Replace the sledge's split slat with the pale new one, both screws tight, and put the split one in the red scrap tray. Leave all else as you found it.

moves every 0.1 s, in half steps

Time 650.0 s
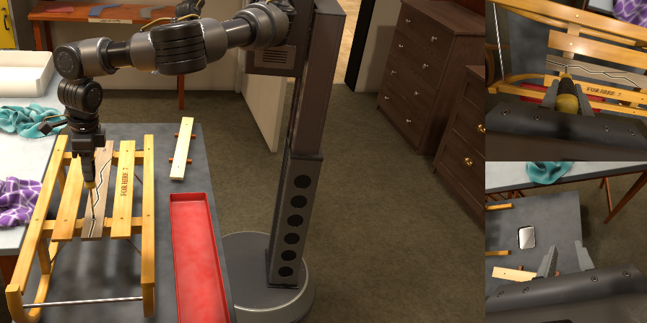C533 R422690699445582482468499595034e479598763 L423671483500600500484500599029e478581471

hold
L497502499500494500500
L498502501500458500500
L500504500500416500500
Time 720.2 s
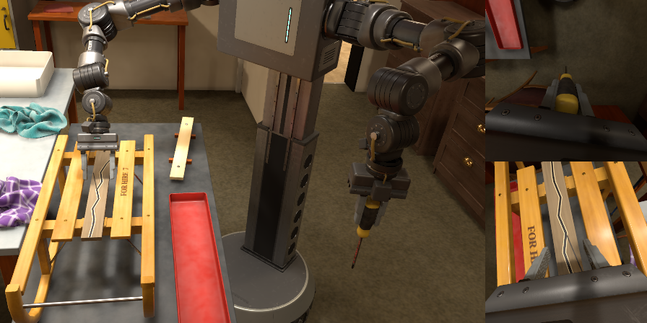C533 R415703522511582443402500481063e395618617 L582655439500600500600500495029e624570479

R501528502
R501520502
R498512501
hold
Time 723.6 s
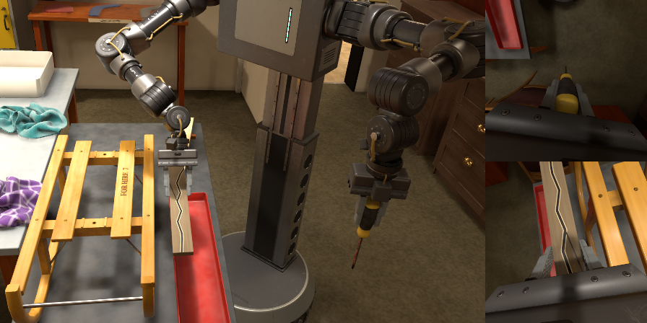C533 R475708513511582444402500481049e416634589 L582655439500600500600500495029e624570479

R547608479
R547608479
R543604478
R537598481
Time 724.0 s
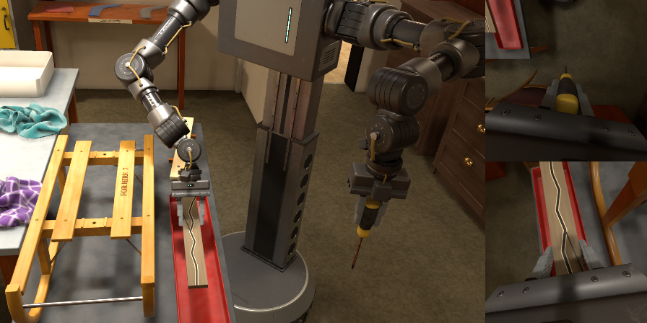C533 R485730508511582444402500481049e431646586 L582655439500600500600500495029e624570479

R527590488500498500500
R516580493
R505566498
R500552500
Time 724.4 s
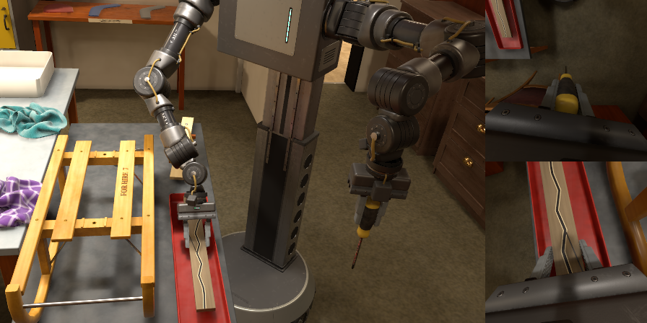C533 R490747506512582444402500480049e444654584 L582655439500600500600500495029e624570479

R496538502
R498524501
R498514501
R498508501
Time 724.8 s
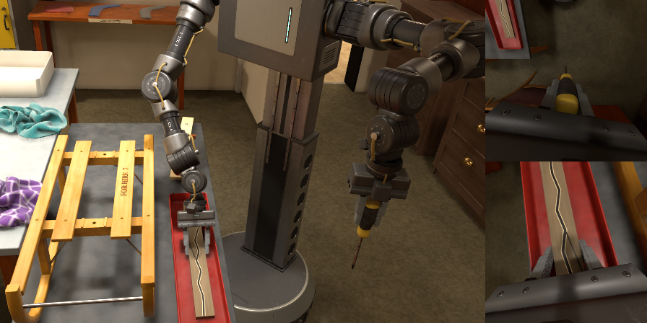C533 R489753506511582444402500480049e449656584 L582655439500600500600500495029e624570479

R501504502
hold
hold
hold
R498500501500500500514
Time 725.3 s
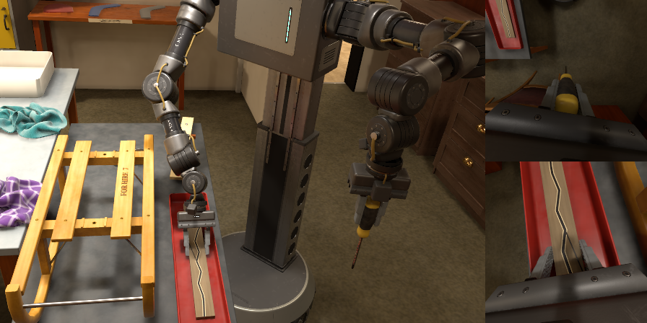C533 R489754506511582443402500480049e450657584 L582655439500600500600500495029e624570479

hold
hold
hold
hold
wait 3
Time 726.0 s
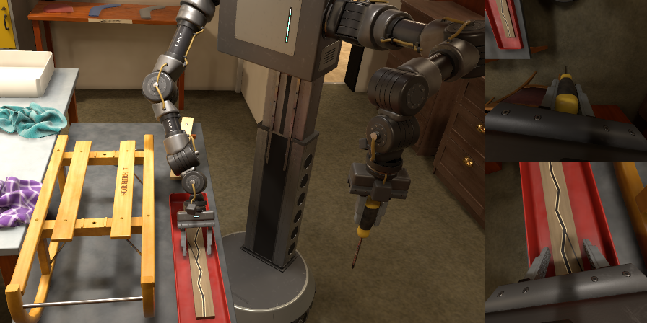C533 R489754506511582443402500480063e450657584 L582655439500600500600500495029e624570479

R500492500
R500480500
R501462502
R498446505500500500507
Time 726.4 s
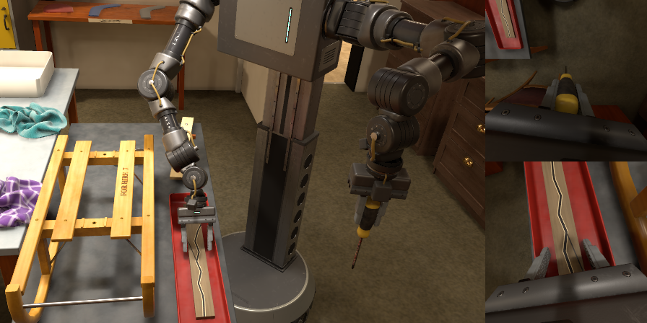C533 R489748506511582443402500480063e446655584 L583655439500600500600500495029e624570479

R494440520500502500500
R492444541
R486458572500502500500e433482537
R481470594500502500500e432488553
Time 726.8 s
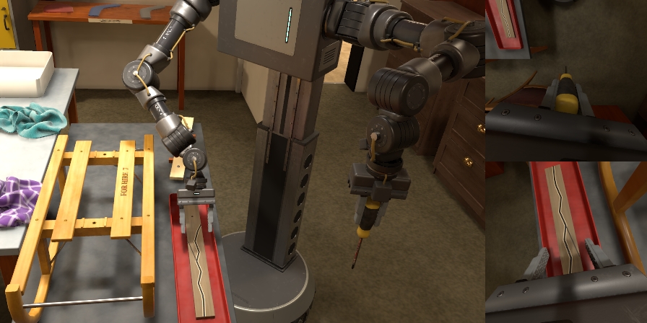C533 R487738517510582443402499481070e434651589 L583655439500600500600500495029e624570479

R478478611500504500500
R478484617500504500500
R478486622500504500500
R476486623502504499500
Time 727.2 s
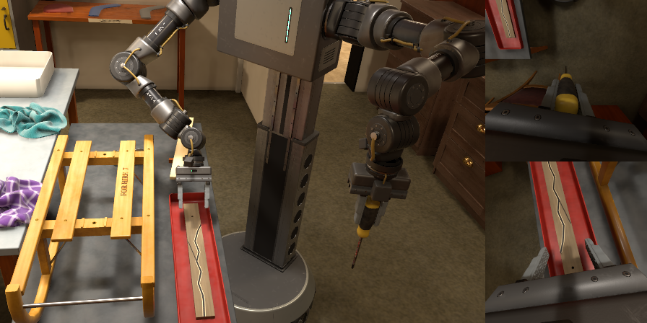C533 R482734541509582443401499484070e421650603 L582655439500600500600500495029e624570479

R476486623502504499500
R476486623500504500500
R476486623500504500500
R477486624500504500500e483510622
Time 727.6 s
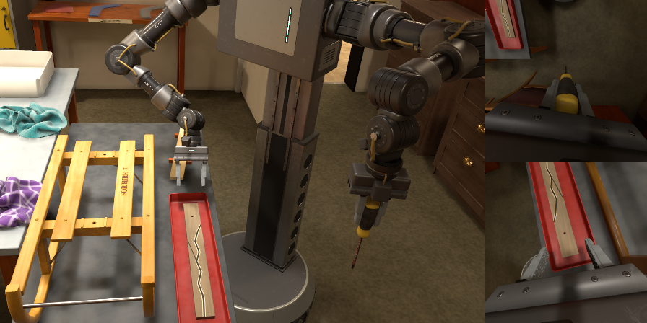C533 R477730565507582443401500487070e412648621 L582655439500600500600500495029e624570479

R476486623498504501500
R474486623498504501500
R474486623498506501500e501492629
R475486621e506482629
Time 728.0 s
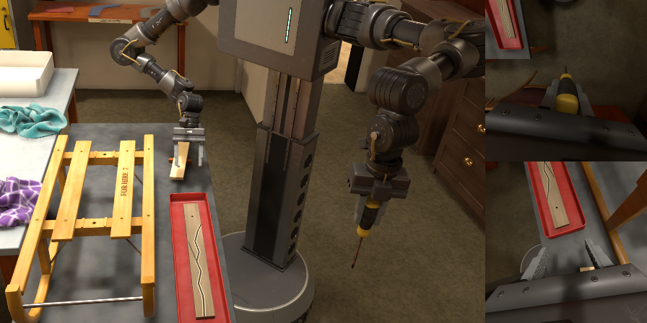C533 R472727590506582443400500490070e410648647 L582655439500600500600500495029e624570479

R474486623501504502500
R476484623500504500500
R476484623498504501500e504456606
R475486621498504501500e506450600
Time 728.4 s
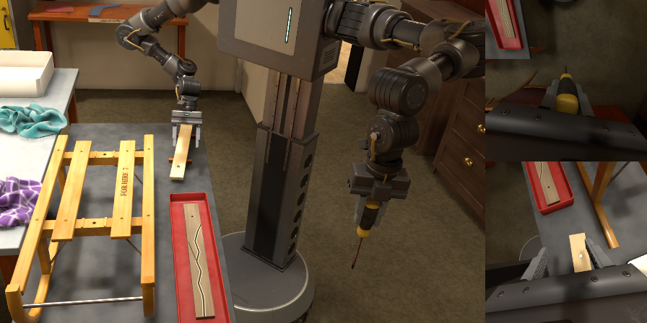C533 R467724615504582443400500493070e410641670 L582655439500600500600500495029e624570479

R477486620500504500500
R476484618500504500500
R478484611500504500500e506446563
R480486601500504500500e509452553
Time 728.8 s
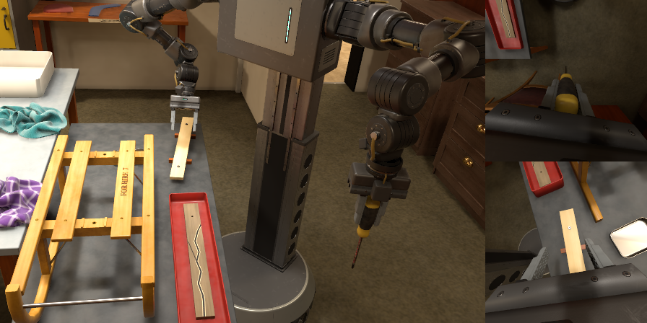C533 R462720639502582443400500496070e411629686 L582655439500600500600500495029e624570479

R486490576
R490494551500502500500
R494498527
hold
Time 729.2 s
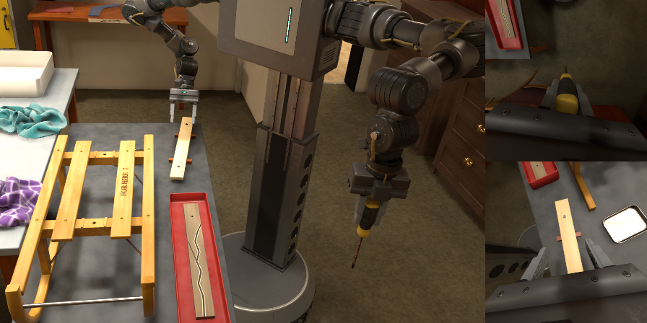C533 R460719648502582443400500497070e411624691 L582655439500600500600500495029e624570479

hold
R500500500
hold
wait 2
R500508504500500500496
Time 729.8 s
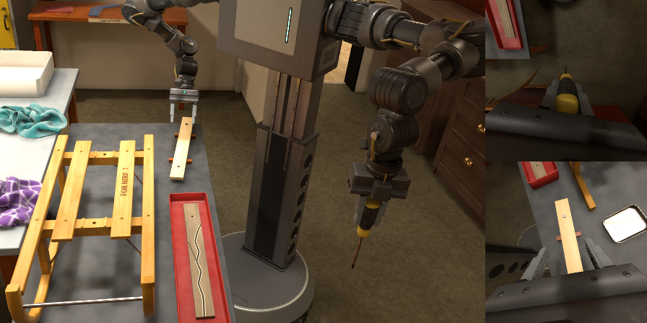C533 R460719648502582443400500497070e411624691 L582655439500600500600500495029e624570479

R500518509
R500536515
R499550522
R498564529
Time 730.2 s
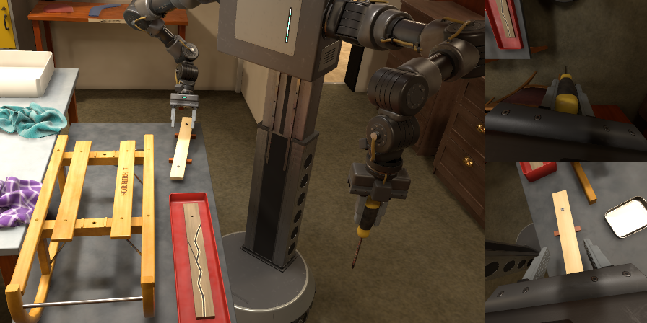C533 R460728652502582443400500497066e413628690 L582655439500600500600500495029e624570479

R497574532
R498574529
R498568525501500502500
R499560518
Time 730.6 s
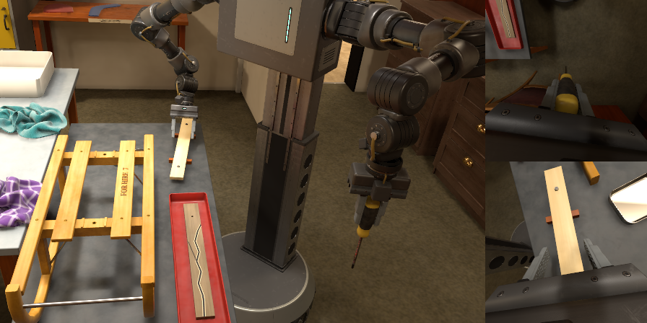C533 R459743658502582442400500497066e419638689 L582655439500600500600500495029e624570479

R500552511
R500544504
R499536503500500500500e517526488
R500524500
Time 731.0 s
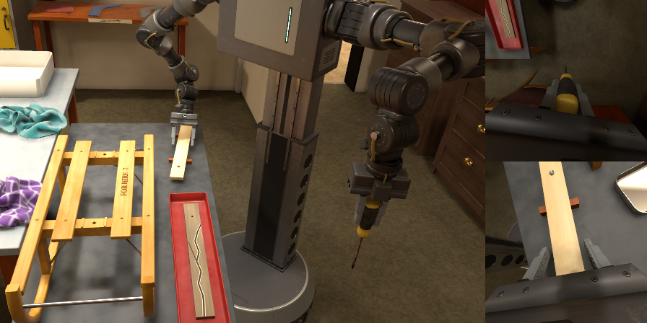C533 R459751659501582442400500497066e424644688 L582655439500600500600500495029e624570479

R500514500
R501506502
hold
hold
R500500500500500500460
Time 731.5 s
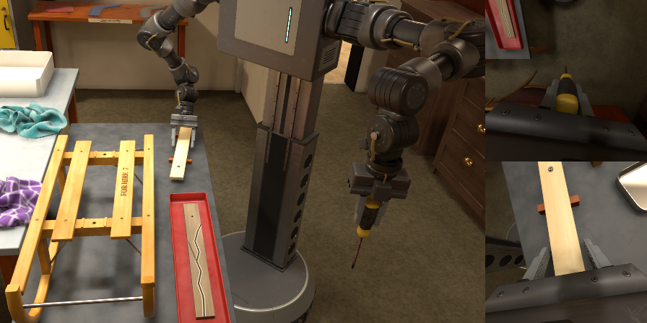C533 R459752659501582442400500497066e425646687 L582655439500600500600500495029e624570479

R500500500500500500460
R500500500500500500460
R500500500500500500460
R500500500500500500460
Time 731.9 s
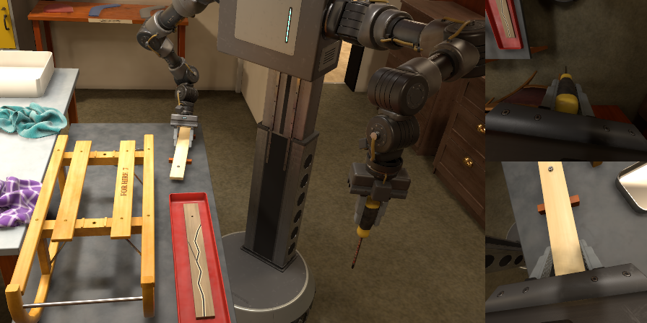C533 R459752659501582442400499497049e425646687 L582655439500600500600500495029e624570479

R500500500500500500490
R500500500500500500490
R500500500500500500490
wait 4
R500492500
R500484500
R498468501
R500454496
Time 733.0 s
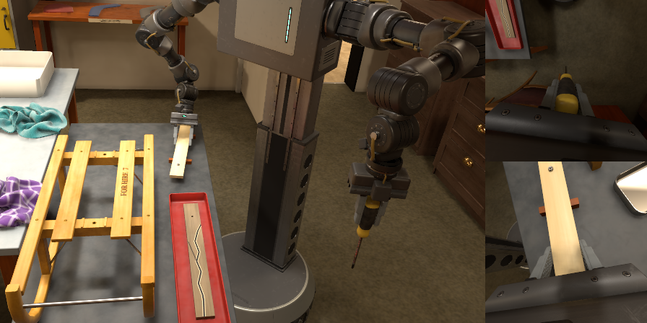C533 R459749659501582443400499497049e423643688 L582655439500600500600500495029e624570479

R501444482
R501442462499500498500
R501444434499498498500
R502448411
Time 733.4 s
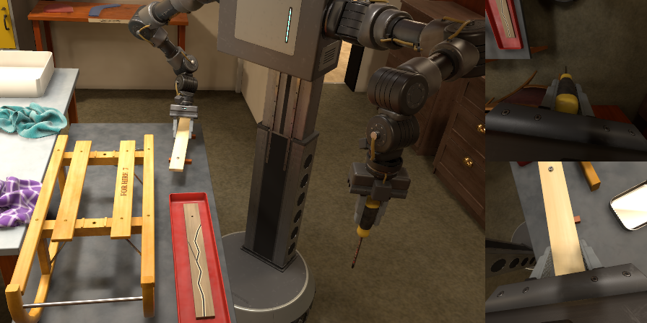C533 R459738651502582443400500496049e417636688 L582655439500600500600500495029e624570479

R503452395499496498500e464482470
R504454386
R504452382498496496500
R505452384
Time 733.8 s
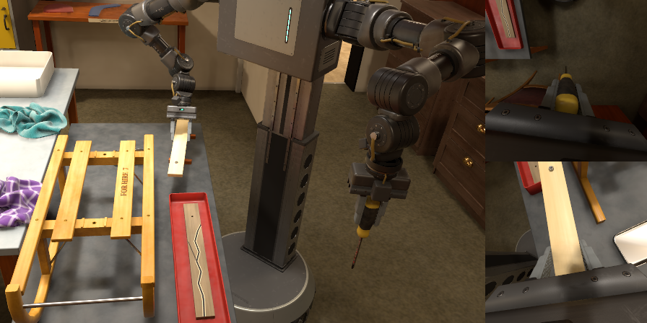C533 R460728629504582444400501494049e410633681 L582655439500600500600500495029e624570479

R503452385498498496500
R505454384498496496500
R504452382e474504437
R502452383499496498500
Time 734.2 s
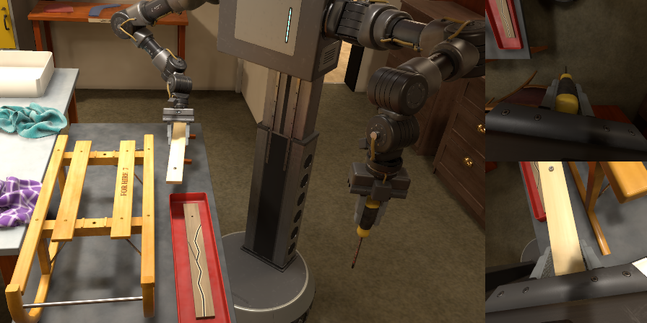C533 R461719605507582443400503492049e405633671 L582655439500600500600500495029e624570479

R502454383
R503454385499496498500
R505452384
R503452385498496496500e467472374
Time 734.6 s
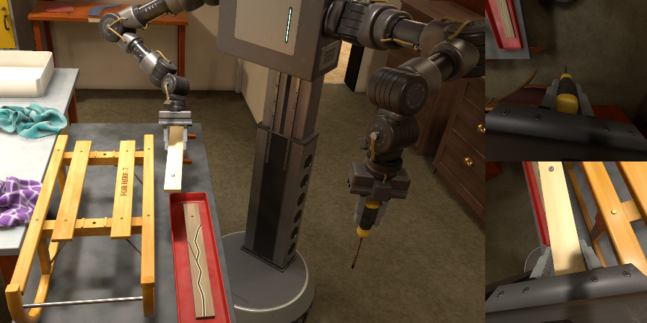C533 R462709580509582444401504490049e400632652 L582655439500600500600500495029e624570479

R503454385e468458356
R501454385501496497500e477444348
R503454385501496497500e489436349
R501454385
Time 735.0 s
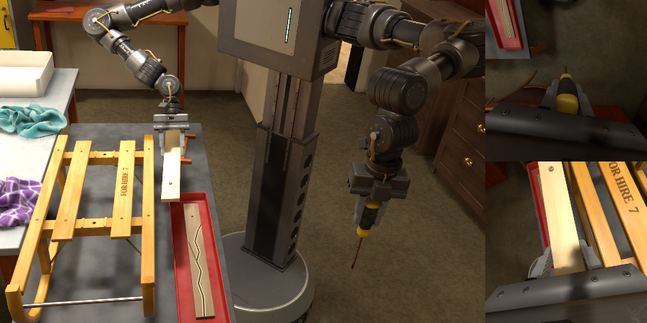C533 R463700556512582444401506487049e395622622 L582655439500600500600500495029e624570479

R496456390499498498500
R488462400499496498500
R465476417
R437492438501498497500e494466492
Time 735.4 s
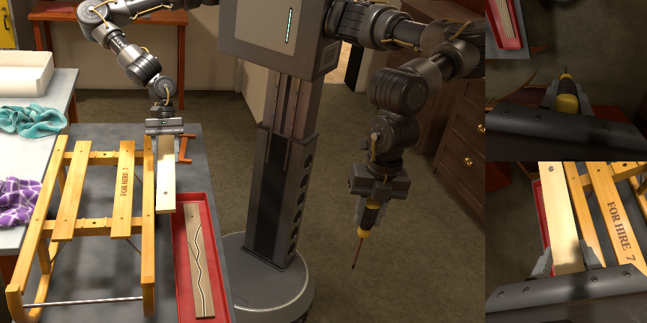C533 R460693535514582444401507485049e397612604 L583655439500600500600500495029e624570479

R410506457499498498500e484474523
R391518472499496498500
R382524481
R382524481499498498500
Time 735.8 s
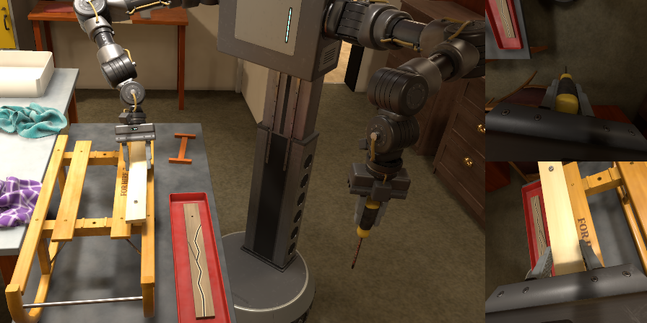C533 R439696528517582445402509482049e394608610 L582655439500600500600500495029e624570479

R391524481499498498500
R398522482
R422516487499500498500
R446510492
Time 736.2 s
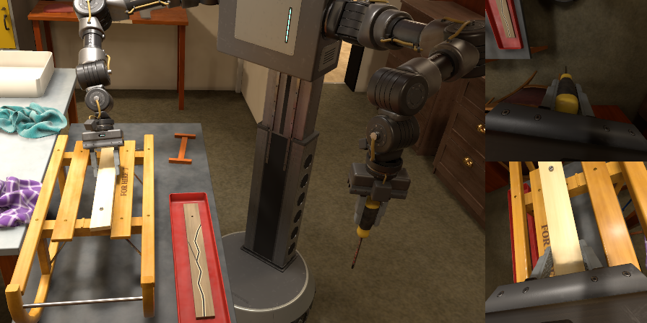C533 R419701524519581445402510481049e393608612 L582655439500600500600500495029e624570479

R472504495
hold
hold
R501498502
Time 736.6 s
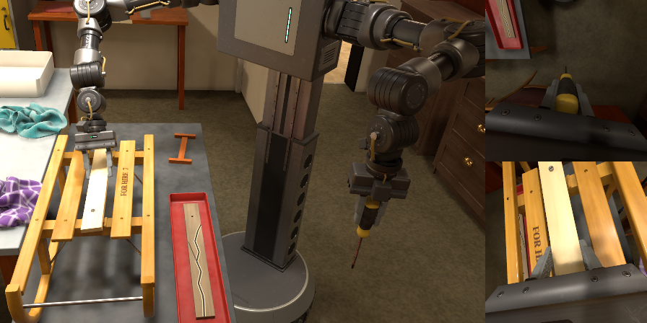C533 R416701523519581445402510481049e393609612 L582655439500600500600500495029e624570479

hold
hold
hold
R500506500
R500514500501498502500
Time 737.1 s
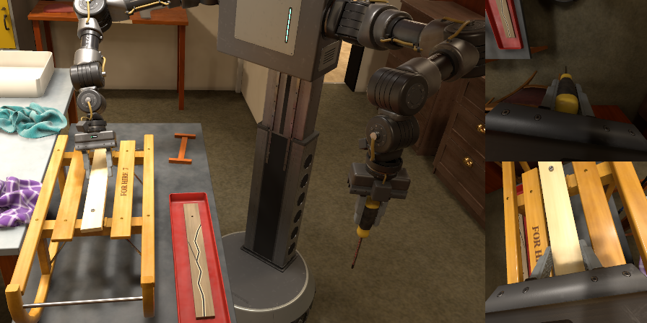C533 R415702523519581445402510481049e393609612 L582655439500600500600500495029e624570479

R503524501
R503526501
R501524502
R498514501
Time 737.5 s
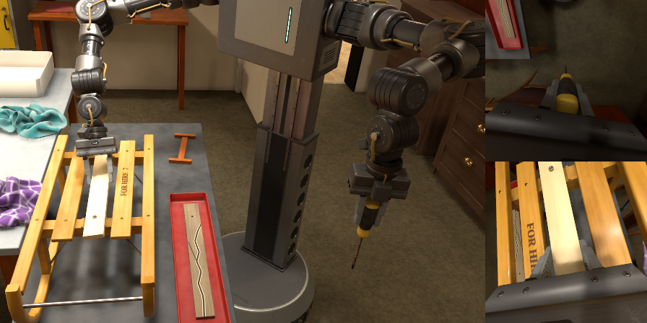C533 R416707523519582445402510480049e395612611 L582655439500600500600500495029e624570479

R498508501
R498504501
R496502502
R494502501
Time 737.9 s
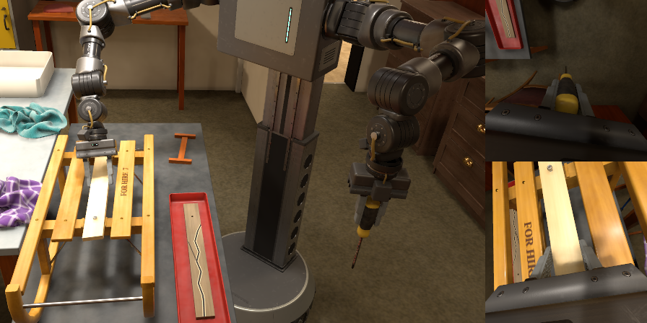C533 R415708523519581445402509481049e395613611 L583655439500600500600500495029e624570479

R493502499499500503500
R494502501499498507500
R496504500498498510500
R496504500499498512500
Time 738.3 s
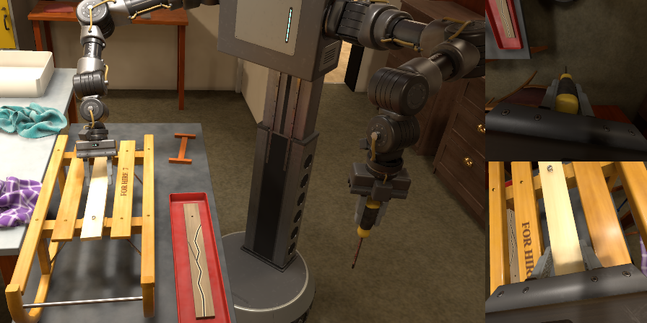C533 R415708523515582444402505482049e395613611 L583655439500600500600500495029e624570479

R496504502499498512500
R498504501500498509500
hold
hold
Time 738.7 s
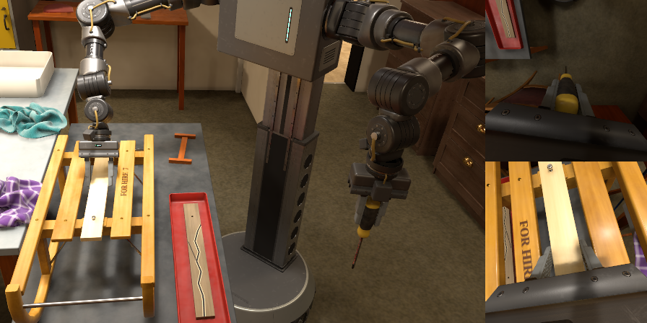C533 R415709523510582443402499482049e395613611 L583655439500600500600500495029e624570479

R498502501500498500513
hold
hold
R500500500500498500500
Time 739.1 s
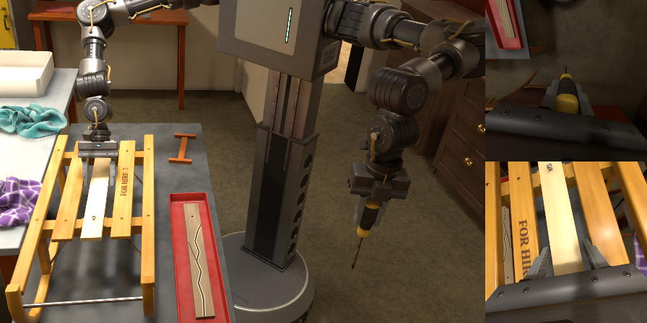C533 R415709523510582443402499481062e395613611 L582655439500600500600500495029e624570479

R500500500
hold
hold
hold
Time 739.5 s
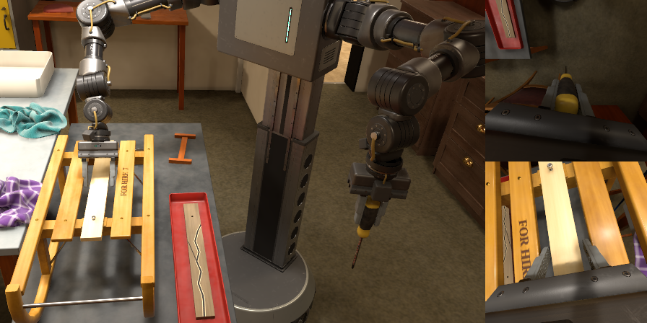C533 R415709523511582443402499480062e395613610 L582655439500600500600500495029e624570479

R500492500
R500482500
R508466499e493474499
R520456495
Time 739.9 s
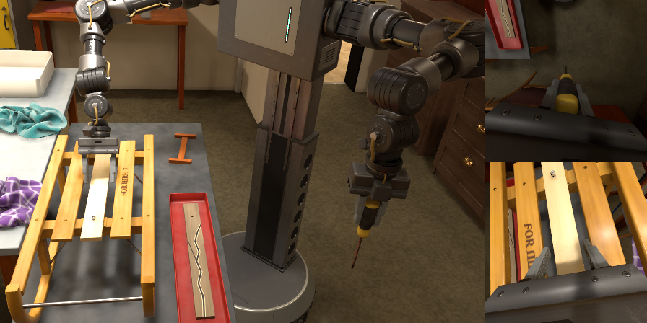C533 R416704522511582443402499480062e394611611 L582655439500600500600500495029e624570479

R537448485
R557448476
R576450470
R588452467
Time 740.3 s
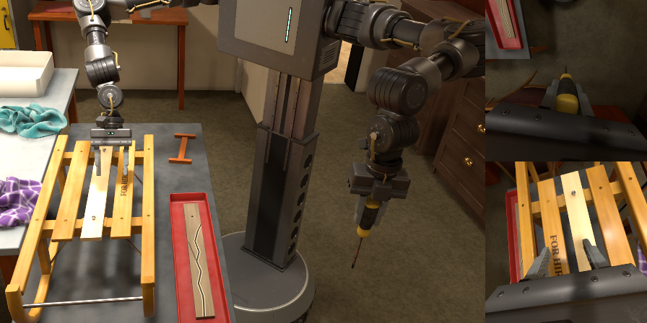C533 R428694518511582443402499481062e395606606 L582655439500600500600500495029e624570479

R595452464
R594456464e526476431
R586460466e529476432
R573466472501500497500
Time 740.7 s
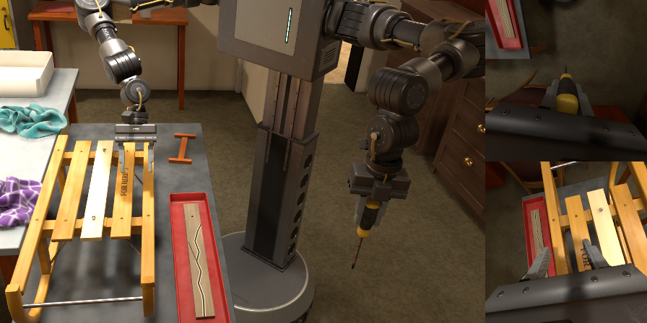C533 R447685511511582443402499480062e400601593 L583655439500600500600500495029e624570479

R553474481
R532484488
R515492495
hold
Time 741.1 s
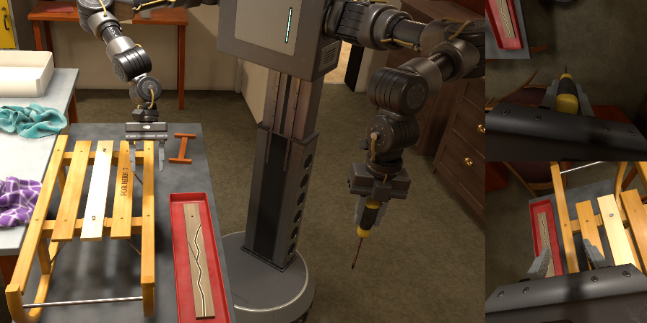C533 R453682508511582444402500481062e403600587 L582655439500600500600500495029e624570479

hold
hold
B500500498
B500500491
B500500481
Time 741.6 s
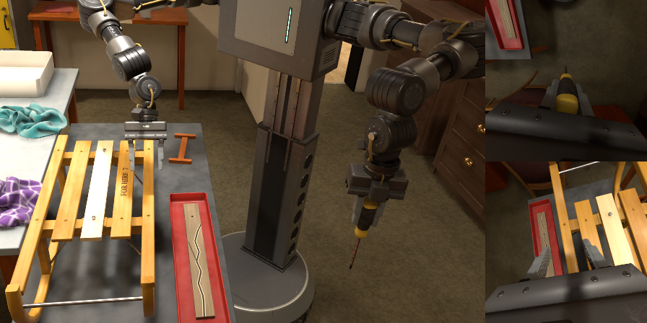C533 R452682510510582444402500482062e403600589 L580655438500600500600500494029e623570478

L496498502 B500500470
B500500460
R495500502 L494498501 B500500450
B500500442
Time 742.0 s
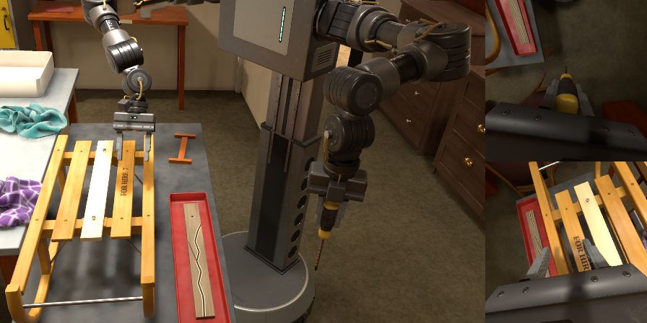C533 R439682522503582443400500494062e400600605 L557655435500600500598500482029e607570471

L496498502 B500500435
B500500429
R500500504 B500500424
B500500420
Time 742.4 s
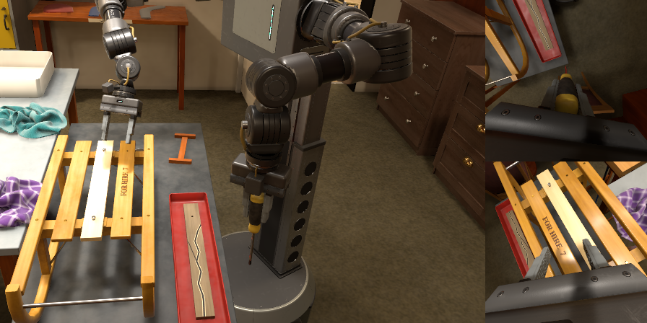C533 R421682547491582443401500515062e401600634 L518655437500600500592500461029e576570461

L499498503 B500500417
B500500416
B500500417
B499500418
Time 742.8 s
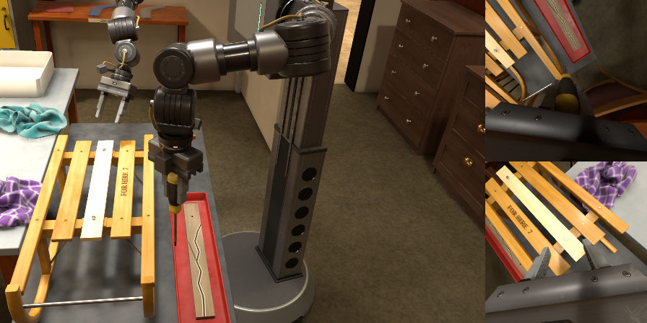C533 R408682579478582447408500539062e409600669 L475655449500600500580500440029e537570458

B499500421
B500500426
R502498499 B500500430
B500500438
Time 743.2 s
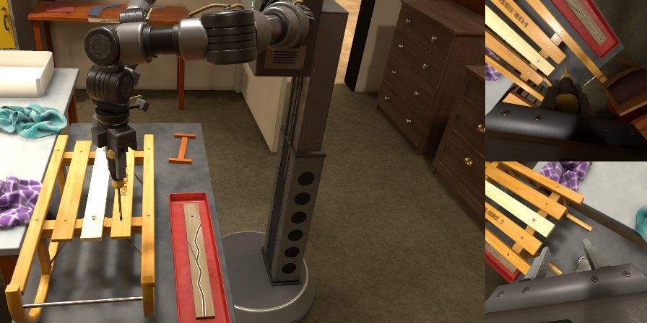C533 R403682609467582453418500557062e424600697 L441655467500600500566500425029e503570463

B500500447
B500500454
R501498497 L503498497 B500500463
B500500474
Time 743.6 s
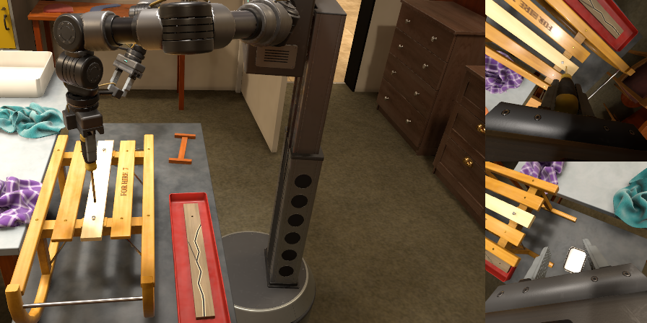C533 R403682626462582457426500567062e436600713 L424655481500600500556500417029e482570471

R501500497 L503500497 B500500485
R500500496 L505500496
hold
hold
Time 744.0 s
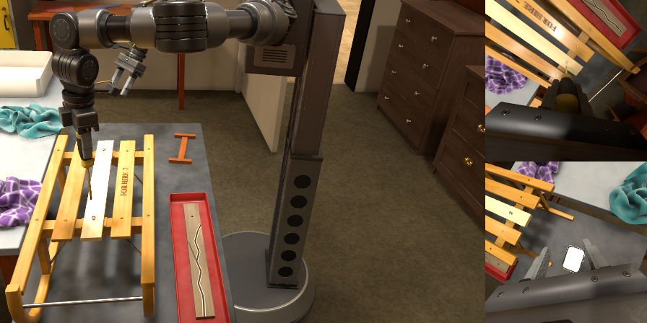C533 R403682628461582458427500569062e439600715 L422655483500600500554500416029e479570472

L500500500
hold
hold
hold
